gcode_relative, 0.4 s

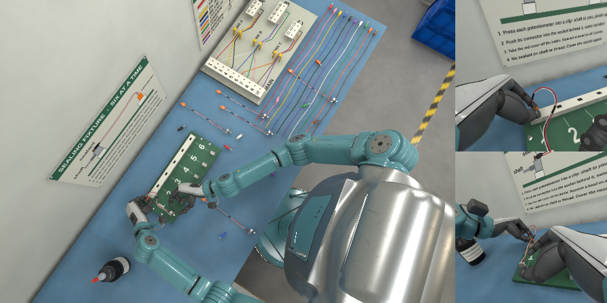R 548 134 72, 19 84 -51, 98 -22 1, 18, tips 15 24 124, 15 70 125, 7 43 74. L 667 154 50, 4 -54 -84, -99 6 -9, 0, tips 15 -36 125, 16 -53 125, 7 -45 63. Base. Camera 373 62 1139, 9 -18 -98, -91 -42 0

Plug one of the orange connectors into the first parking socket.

T1 G91 G1 X0.0 Y0.0 Z0.0 A0.0 B0.0 C0.0 S17.5
T2 G91 G1 X-0.3 Y0.2 Z-4.3
T2 M100 (thumb) 1.6 0.2 0.2
T2 M100 (index) 0.4 -1.4 1.2
